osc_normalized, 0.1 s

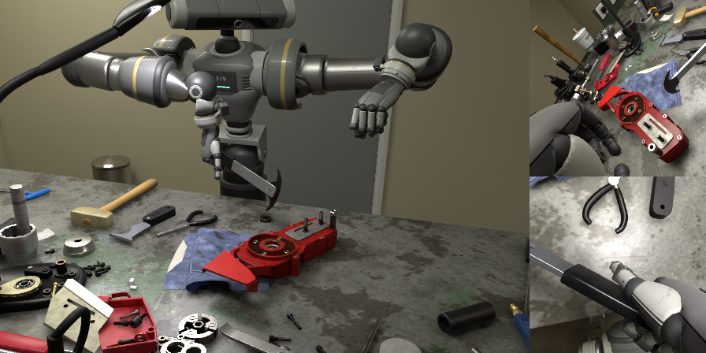R 447 115 82, -47 60 -65, 41 -51 -76, 0, tips 55 81 66, 19 36 55, 4 37 53, -10 37 49, -24 38 44. L 566 433 207, 0 0 -100, -79 61 0, 3, tips 14 -28 90, 15 -51 92, 5 -37 62, -8 -34 56, -18 -33 50. Camera 1464 483 445, -90 -26 -34, -28 96 1

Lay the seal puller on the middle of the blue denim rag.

[0.061, -0.042, -0.040, 0.004, -0.073, 0.081, 1.00, 0.000, 0.000, 0.000, 0.000, 0.000, 0.000, 0.000, 0.000, 0.000, 0.000, 0.000, 0.000, 0.000, 0.000, 0.000, 0.000, 0.000, 0.000, 0.000, 0.000, 0.000, 0.92, 0.000, 0.000, 0.000, 0.000, 0.000, 0.000, 0.000, 0.000, 0.000, 0.000, 0.000, 0.000, 0.000, 0.000, 0.000]
